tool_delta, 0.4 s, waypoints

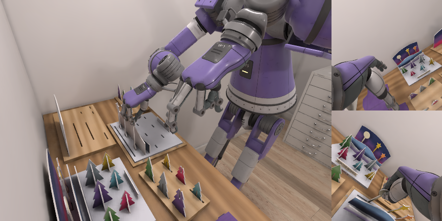R -105 387 573, -22 97 12, -86 -14 -49, 0, tips 15 39 124, 24 51 125, 7 53 125, -10 42 56. L 65 201 319, 0 100 0, 84 0 54, 96, tips 15 12 123, 23 -106 124, 6 -106 125, -10 -41 66. Base. Camera 1337, 1 52 86, 100 -3 0

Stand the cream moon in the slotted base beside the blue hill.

R501499505500500500500t500501499i500500499m500500500r500501500 L500500500500500500500t500500500i499500500m500500500r500500500 B500500500
